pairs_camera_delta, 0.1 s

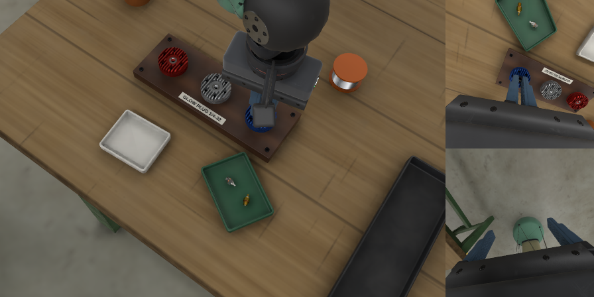R -473 324 259, -3 41 91, -65 69 -33, 110. L 56 -56 652, -3 41 91, -91 -38 14, 7. Camera 619, 3 -41 -91

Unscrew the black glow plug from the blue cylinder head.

R: position x=+0 y=+0 z=+0 rotation rx=+0.0 ry=+0.1 rz=+0.0 | L: position x=-1 y=+0 z=+1 rotation rx=+0.8 ry=-12.2 rz=-26.8 grip=-7
